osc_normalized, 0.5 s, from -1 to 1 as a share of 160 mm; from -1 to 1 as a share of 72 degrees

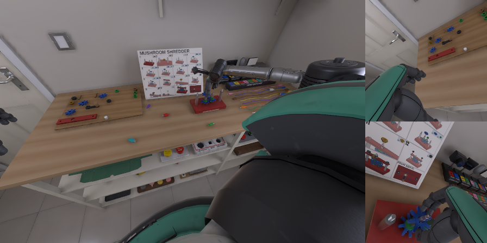R 486 -557 103, 2 1 -100, 68 -73 1, 31, tips 15 20 125, 25 66 126, 6 65 125, -10 41 63, -21 40 57. L 487 189 279, 0 0 -100, -100 0 0, 96, tips 15 12 123, 21 -106 124, 4 -106 125, -13 -107 122, -28 -104 102. Base. Head -37 46. Camera 79 -49 529, 53 -42 -74, -60 -80 2

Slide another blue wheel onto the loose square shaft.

[0.001, -0.001, -0.155, 0.002, -0.013, 0.000, 0.67, 0.000, 0.000, 0.000, 0.000, 0.000, 0.000, 0.000, 0.000, 0.000, 0.000, 0.000, 0.000, 0.000, 0.000, 0.000, 0.000, 0.000, 0.000, 0.000, 0.000, 0.000, -1.00, 0.000, 0.000, 0.000, 0.000, 0.000, 0.000, 0.000, 0.000, 0.000, 0.000, 0.000, 0.000, 0.000, 0.000, 0.000, 0.000, 0.000, 0.000, 0.000, 0.000]
